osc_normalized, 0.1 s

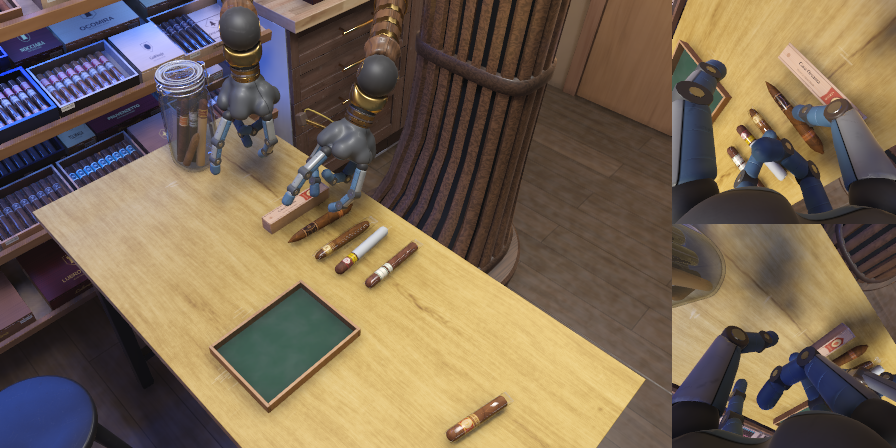R 570 -135 882, 0 0 -100, 0 100 0, 30, tips 0 -25 179, -26 0 113, 0 25 179, -109 0 179. L 541 64 835, 50 -4 -87, -6 -100 0, 40, tips 0 30 179, 110 0 179, 0 -30 179, 26 0 113. Camera 1186 754 1703, -49 -50 -71, -71 70 0

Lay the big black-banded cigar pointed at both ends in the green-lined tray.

[0.000, 0.000, 0.000, 0.000, 0.000, 0.000, 0.70, 0.000, 0.000, 0.000, 0.000, 0.000, 0.000, 0.000, 0.000, 0.000, 0.000, 0.000, 0.000, -0.002, 0.001, -0.085, 0.006, -0.005, -0.007, 0.59, 0.000, 0.000, 0.000, 0.000, 0.000, 0.000, 0.000, 0.000, 0.000, 0.000, 0.000, 0.000]
